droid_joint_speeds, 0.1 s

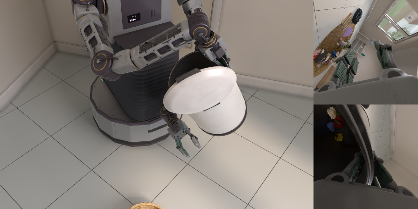R joints 69 9 -48 85 70 -90 64, 611 120 795, 13 54 -83, 0 84 54, 9. L joints 44 10 -94 66 -50 -67 81, 665 -42 424, 100 -5 -5, 7 80 60, 57. Torso joints 20. Camera 1364 -590 1533, -64 34 -69, 47 88 0

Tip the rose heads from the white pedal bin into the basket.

[0.01, 0.00, 0.00, 0.00, 0.00, 0.00, 0.00, 1.00, 0.16, 0.24, -0.08, 0.37, 0.19, -0.08, -0.10, 0.49, -0.003]
